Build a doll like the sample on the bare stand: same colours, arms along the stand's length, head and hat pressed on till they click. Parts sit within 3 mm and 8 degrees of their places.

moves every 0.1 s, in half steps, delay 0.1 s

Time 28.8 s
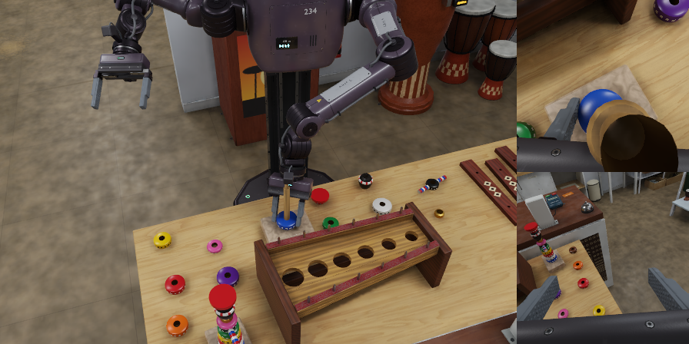C544 R408669484491550414401505513110e395650615 L506757464486587454404500529056e580667523

L502500503
hold
hold
hold
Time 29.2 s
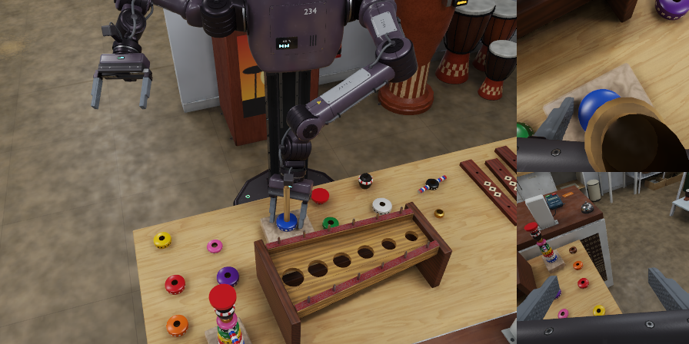C544 R409669484491550414401505513110e395650615 L506758464486588454404500529075e580667523

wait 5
L504498502
hold
hold
hold
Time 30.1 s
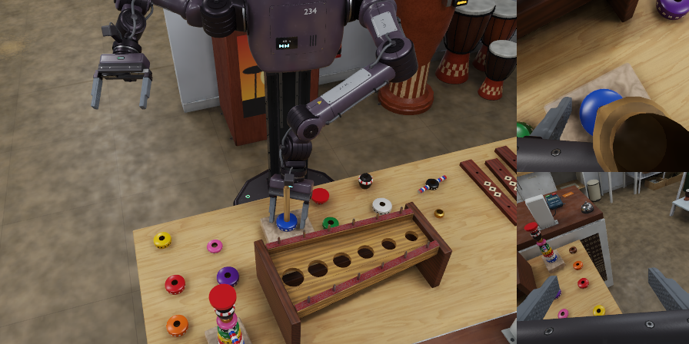C544 R409669484491550414401505513110e395650615 L507758464486588454404500529075e580667523

L515480514
L534462528498498501500
L560460534498496501500
L581470537500494500497
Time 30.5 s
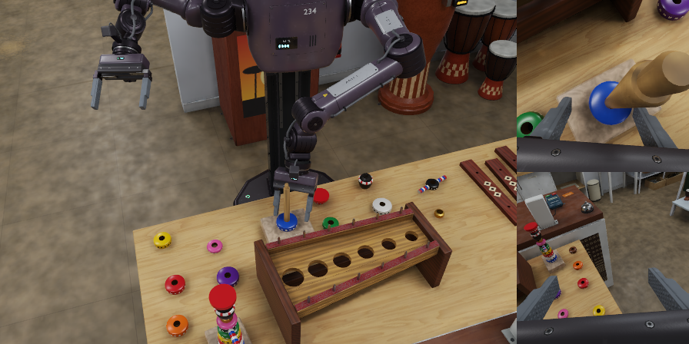C544 R408669484491550414401505513110e395650615 L511753468486587453404500528075e585665523

L591478534500494500500e578478519
L595486532502494499500e579482526
L596494531502494499500e580486535
L598500530500494500500e579492538
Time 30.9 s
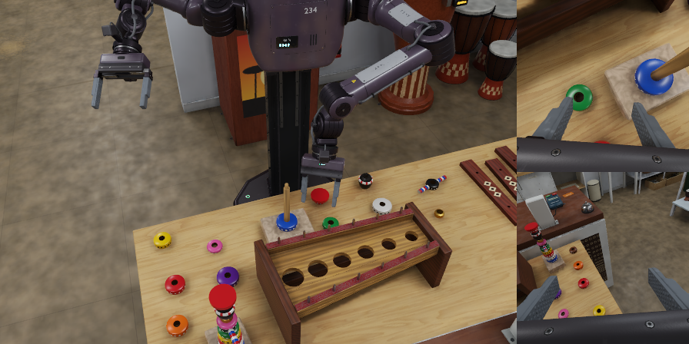C544 R409669484491550414401505513110e395649615 L531749475489587453403500524072e603660528

L597502526500494500500e579494548
L599504524500496500500e575498550
L599510524500496500500e573502557
L598512520500494500500e567506559
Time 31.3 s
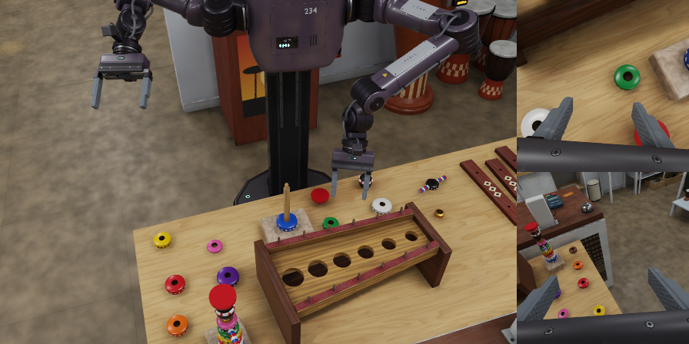C544 R409669484491550414401505513110e395650615 L553750481490587452402500520072e621658539

L595518518500494500500e558504560
L586524516500496500500e549510558
L564526512500498500500e533510541
L541524506e517510518
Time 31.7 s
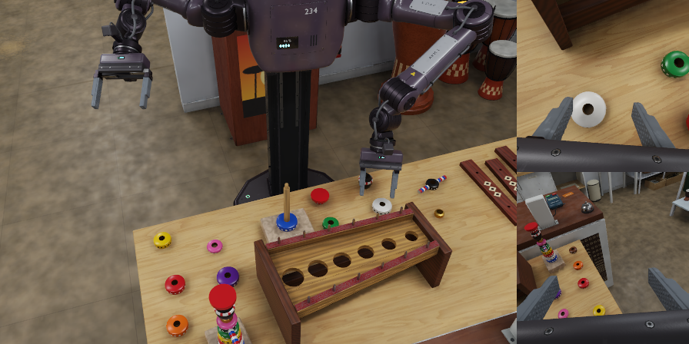C544 R409669484491550414401505513110e395650615 L573755484492587452401500516072e635660552

L520512501500498500500e507510507
L507506503e500502500
Le498498497
hold
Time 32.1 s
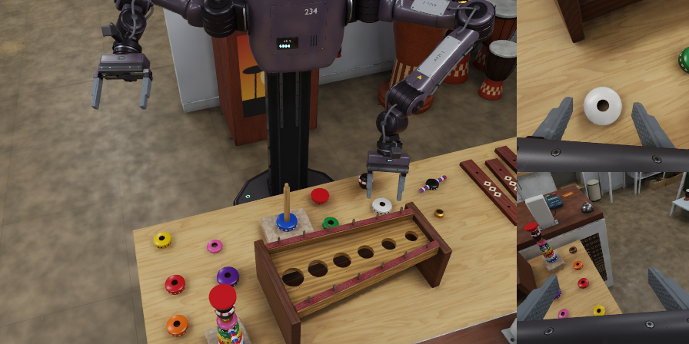C544 R409669484491550414401505513110e395650615 L576757484492587452401500516072e637661555

hold
hold
L498498501
hold
hold
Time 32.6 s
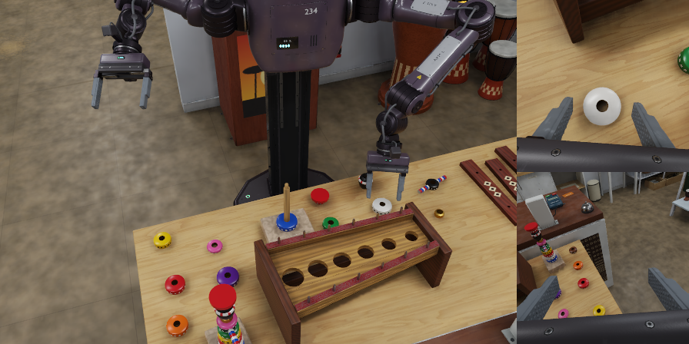C544 R409669484491550414401505513110e395650615 L576757484492587452401500516072e637661555

hold
L499522496
L499542488
L499540491
L501526497
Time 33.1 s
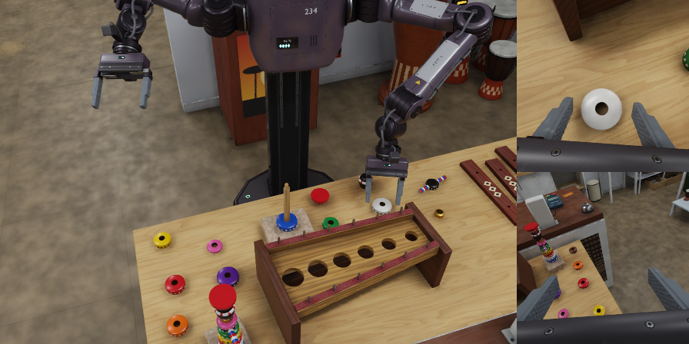C544 R409669484491550414401505513110e395650615 L576762483493587452401500516072e636663553

L501514502
hold
hold
L501498502500500500470
